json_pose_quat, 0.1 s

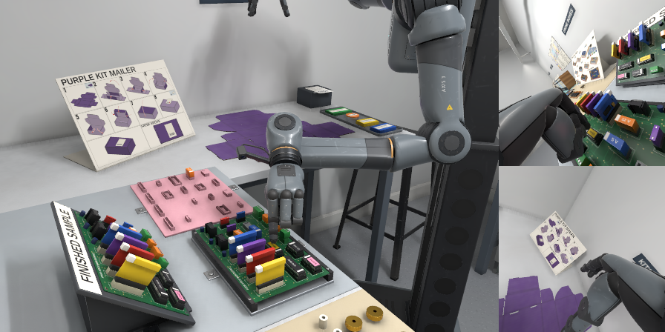R 508 -196 1239, 0 0 -100, 100 0 0, 96, tips 17 -13 122, 29 106 123, 6 107 125, -18 107 121. L 294 579 912, -9 39 -92, 26 -88 -40, 0, tips 23 -44 81, 23 -47 124, 6 -44 75, -13 -40 67. Base. Camera 159 1225 1342, 26 -88 -41, -96 -28 0
{"right": {"position": [0.508, -0.196, 1.239], "rotation": [0.000, -0.707, -0.707, 0.000], "gripper": 0.096, "thumb": [0.017, -0.013, 0.122], "index": [0.029, 0.106, 0.123], "middle": [0.006, 0.107, 0.125], "ring": [-0.018, 0.107, 0.121]}, "left": {"position": [0.294, 0.579, 0.912], "rotation": [0.204, -0.969, -0.137, 0.019], "gripper": 0.000, "thumb": [0.023, -0.044, 0.081], "index": [0.023, -0.047, 0.124], "middle": [0.006, -0.044, 0.075], "ring": [-0.013, -0.040, 0.067]}, "base": [0.000, 0.000, 0.000]}

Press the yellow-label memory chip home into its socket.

{"left": {"position": [0.294, 0.579, 0.911], "index": [0.023, -0.048, 0.124]}}
